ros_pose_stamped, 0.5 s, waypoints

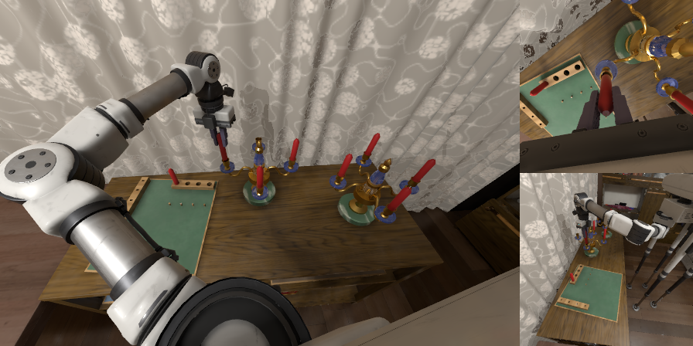R 764 -47 1061, -2 -4 -100, -53 -85 4, 19. Base. Camera 246 -23 1445, 66 -20 -73, -29 -96 0
pose: {position: {x: 0.7637, y: -0.0472, z: 1.0611}, orientation: {x: 0.961, y: -0.274, z: -0.005, w: 0.022}}
gripper: {position: 0.0190}
base: {forward: 0.0000, left: 0.0000, turn_left: 0.000}

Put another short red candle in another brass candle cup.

pose: {position: {x: 0.7644, y: -0.0483, z: 1.0515}, orientation: {x: 0.961, y: -0.274, z: -0.005, w: 0.022}}
gripper: {position: 0.0143}
base: {forward: 0.0001, left: 0.0000, turn_left: 0.000}
